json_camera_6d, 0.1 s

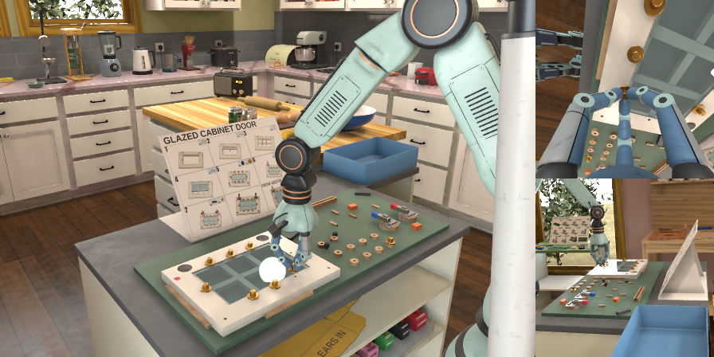R 59 183 970, -1 93 36, -47 -32 83, 7, tips 0 -12 146, 10 6 146, -10 5 147. Base. Camera 586, 0 -94 -35
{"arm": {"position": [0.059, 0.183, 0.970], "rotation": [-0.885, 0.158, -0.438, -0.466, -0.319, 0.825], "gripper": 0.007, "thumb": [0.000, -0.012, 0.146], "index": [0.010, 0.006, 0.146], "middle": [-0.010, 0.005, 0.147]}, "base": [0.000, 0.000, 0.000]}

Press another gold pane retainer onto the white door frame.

{"arm": {"position": [0.059, 0.182, 0.971], "rotation": [-0.885, 0.156, -0.439, -0.466, -0.318, 0.825], "gripper": 0.000, "thumb": [0.000, -0.007, 0.144], "index": [0.004, 0.002, 0.143], "middle": [-0.003, 0.001, 0.143]}, "base": [0.000, 0.000, 0.000]}
